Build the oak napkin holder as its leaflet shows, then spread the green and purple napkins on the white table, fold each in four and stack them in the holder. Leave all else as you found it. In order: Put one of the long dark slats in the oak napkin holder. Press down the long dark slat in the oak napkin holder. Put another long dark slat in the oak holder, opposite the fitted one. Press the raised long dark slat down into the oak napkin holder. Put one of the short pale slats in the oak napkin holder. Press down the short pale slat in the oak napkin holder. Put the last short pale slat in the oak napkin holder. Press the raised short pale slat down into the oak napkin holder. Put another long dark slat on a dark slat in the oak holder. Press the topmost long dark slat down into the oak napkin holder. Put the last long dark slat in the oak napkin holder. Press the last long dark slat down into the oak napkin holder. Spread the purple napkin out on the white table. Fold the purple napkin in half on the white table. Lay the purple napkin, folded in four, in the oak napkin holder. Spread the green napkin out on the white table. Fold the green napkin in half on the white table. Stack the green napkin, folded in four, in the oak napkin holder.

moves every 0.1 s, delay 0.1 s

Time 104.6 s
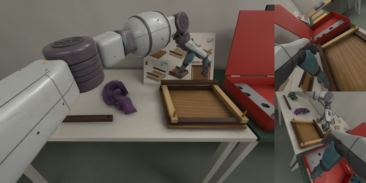C535 R639552336500600500436500577119t521488652i530628654m506628655e674538215 L571579403500600500400500494119t521512652i530371654m506371655e461534330 E500535

L465486488500489500500t500489501i500509501m500510500
L454496482500485500500t500491500i500510500m500511500e428488499
L448500480499484499500t500492499i500510499m500511500e423484493
L447500479499484499500t500492499i500510499m500511500e429484489
L448500479499484500500t500490500i500510500m500511500
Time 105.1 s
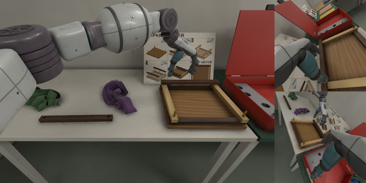C535 R639552336500600500436500577119t521488652i530628654m506628655e674538215 L552574396500600501404500473093t522498654i530384655m506385655e433527329 E500535

L449501479499484500500t500490500i500510500m500511500
R500500500 L449500480499483500500t500489500i500511500m500511500e443486479
L448500480499483500500t500491500i500511500m500511500e448483477
L448499479499484500500t500491500i500511500m500511500e450487475
L449500479499484500500t500491500i500511500m500511500e454490474
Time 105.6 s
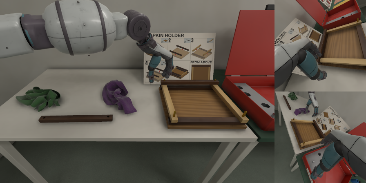C535 R639552336500600500436500577119t521488652i530628654m506628655e674538215 L524574385500600501417501444062t522483653i530401654m506402655e400520319 E500535

L449501480499484501500t500491500i500506500m500505500e457491473
L449500480499484501500t500492500i500505500m500505500e458493471
L449499480499483501500t500497500i500504500e460495470
L449500480499483501500t500501500i501500500m500501500e462497469
L448500480499484501500t500493498i500505499m500503499e463498467
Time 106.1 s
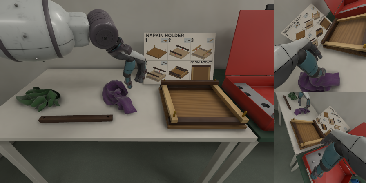C535 R639552336500600500436500577119t521488652i530628654m506628655e674538215 L496574374500600500438501421039t522472653i530412655m506413655e375516303 E500535

L448500480500484501500t500499500i500501500m500501500e464499465
L449499480500483500500t500494499i500503499m500502499e466501464
L449501480499483501500t501489498i500507499m500504499e467505464
L449500480499484501500t500501500i500499500m500499500e471506464
L449500480499484501500e472505462
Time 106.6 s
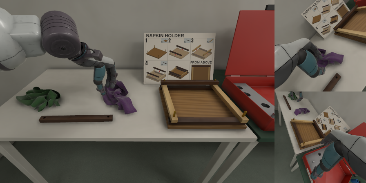C535 R639552336500600500436500577119t521488652i530628654m506628655e674538215 L467574363501600501466501406030t522466652i530416654m506415654e355517284 E500535

L448500480499483501500
L450502481499484501500i500498501
L457516484499486501500
L466530488499488501500e487513477
L482537495499493501500
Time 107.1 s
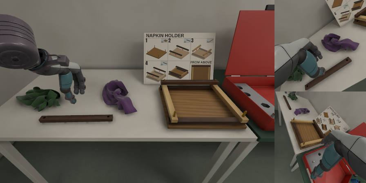C535 R639552336500600500436500577119t521488652i530628654m506628655e674538216 L441576352501600501495501400036t521470653i530413655m506413654e341523263 E500535

L497534500
L502522501
L501508501500500501500
L500500500
hold
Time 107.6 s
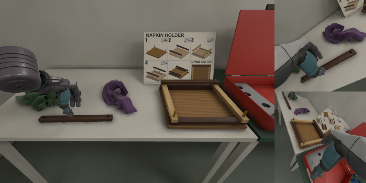C535 R639552336500600500436500577119t521488652i530628654m506628655e674538215 L437590351500600500501500400036t521470653i530414655m506413654e340527261 E500535

L500501500
L499509501
L498518502
L498521502500499500500
L499520501
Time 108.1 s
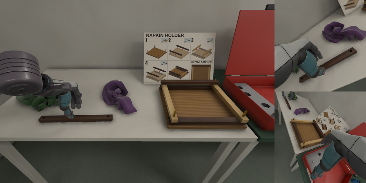C535 R639552336500600500436500577119t521488652i530628654m506628655e674538216 L436594351500600500501500400036t521470653i530414655m506413654e340529262 E500535

L500517500e499502501
L500514499
L500508499
L500503500
hold
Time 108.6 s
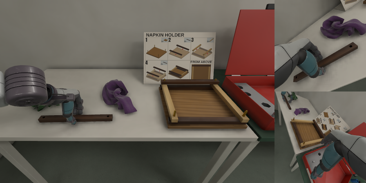C535 R639551336500600500436500577119t521488652i530628654m506628655e674538215 L436601351500600500502500400036t521470653i530414655m506413654e340530262 E500535

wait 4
L500501500
hold
hold
hold
Lt500497500i500505499m500503500
L501500500t500494500i500506499m500506500
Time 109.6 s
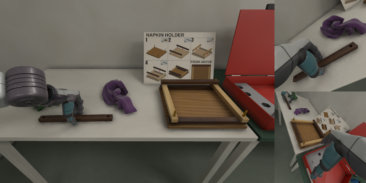C535 R639551336500600500436500577119t521488652i530628654m506628655e674538216 L436602351500600500502500400036t521470653i530414655m506413654e340530263 E500535

Lt500491500i500505500m500509500
L501500500t500497500i500504500m500504500
Lt500497500i500503500m500505500
Lt500502500i500505500m499500500
L499500500t500495499i500503499m500502499
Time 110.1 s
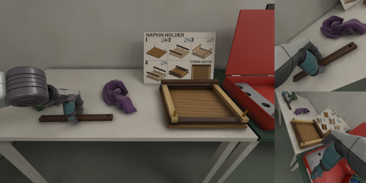C535 R639551336500600500436500577119t521488652i530628654m506628655e674538216 L437602351500600500502500400023t521464653i530421654m506421654e340530263 E500535

L499498500t502481495i500511497m500505498
L499490500t504468488i499518493m501510496
L499479500t504466486i499520492m500511495
L500465500t504467486i499522491m500513495
L502454501t504468487i500523491e500483497
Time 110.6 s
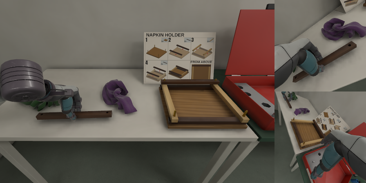C535 R639551336500600500436500577119t521488652i530628654m506628655e674538215 L436596351500600500502500400018t522460652i529422654m506422654e340529262 E500535

L507451500e503480502
L516454500e508480511
L532470499t503469488i499522492m501512495e516480525
L546486499t503471489i499521493e523482537
L553496499i500520493m501511496e529482543
